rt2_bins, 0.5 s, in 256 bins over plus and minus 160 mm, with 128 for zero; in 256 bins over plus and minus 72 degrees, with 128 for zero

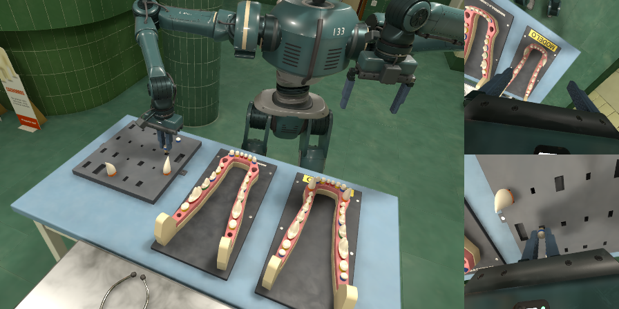R 304 -440 39, 0 -1 -100, -30 -95 1, 14. L 416 100 320, 0 0 -100, 0 100 0, 110. Base. Camera 1074 -199 677, -76 -2 -64, -8 99 6

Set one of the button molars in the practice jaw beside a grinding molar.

0 183 149 178 128 128 124 254 128 128 128 128 128 128 0 128 128 128
